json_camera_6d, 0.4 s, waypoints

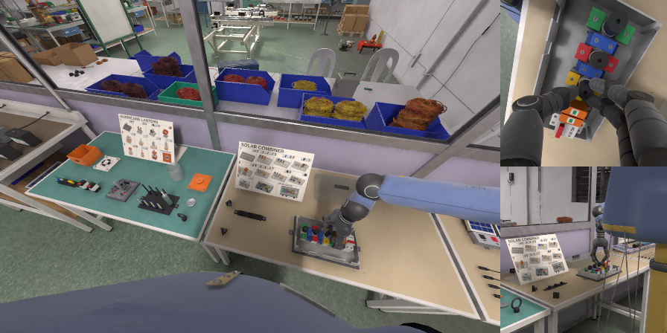R 379 318 793, 0 65 76, -9 -76 65, 14, tips 0 -19 176, 15 18 177, -15 17 178. Base. Camera 906, -1 -64 -77
{"arm": {"position": [0.379, 0.318, 0.793], "rotation": [-0.996, 0.069, -0.053, -0.086, -0.758, 0.647], "gripper": 0.014, "thumb": [0.000, -0.019, 0.176], "index": [0.015, 0.018, 0.177], "middle": [-0.015, 0.017, 0.178]}, "base": [0.000, 0.000, 0.000]}

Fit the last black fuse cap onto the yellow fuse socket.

{"arm": {"position": [0.379, 0.318, 0.793], "rotation": [-0.997, -0.048, 0.053, 0.071, -0.759, 0.647], "gripper": 0.018, "thumb": [0.000, -0.022, 0.176], "index": [0.015, 0.020, 0.178], "middle": [-0.015, 0.019, 0.178]}, "base": [0.000, 0.000, 0.000]}
